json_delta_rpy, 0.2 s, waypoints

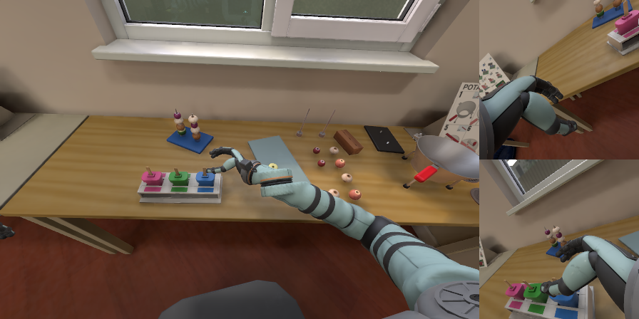R 489 -16 161, 22 92 -33, 96 -26 -8, 52, tips 12 7 104, 18 72 105, 3 72 105. L 354 450 133, 3 -14 -99, -99 -11 -1, 45, tips 13 -10 104, 18 -68 105, 4 -68 105. Base. Head -12 40. Camera 164 -16 551, 62 -16 -76, -20 -98 4

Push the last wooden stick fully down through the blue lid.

{"right": {"position": {"x": -5.4, "y": -20.3, "z": 30.5}, "rotation": {"roll": 0.1, "pitch": 0.0, "yaw": 0.1}, "grip": 0.68, "thumb": {"thumb_x": 0.2, "thumb_y": -1.0, "thumb_z": -0.1}, "index": {"index_x": 0.0, "index_y": 1.2, "index_z": -0.1}, "middle": {"middle_x": 0.1, "middle_y": 0.5, "middle_z": -0.1}}, "left": {"position": {"x": 0.0, "y": 0.1, "z": -0.1}, "thumb": {"thumb_x": 0.0, "thumb_y": 0.3, "thumb_z": 0.0}, "index": {"index_x": 0.0, "index_y": -0.1, "index_z": 0.0}, "middle": {"middle_x": 0.0, "middle_y": 0.8, "middle_z": -0.1}}, "base": {"forward": -0.1, "left": 0.1, "turn_left": 0.0}}
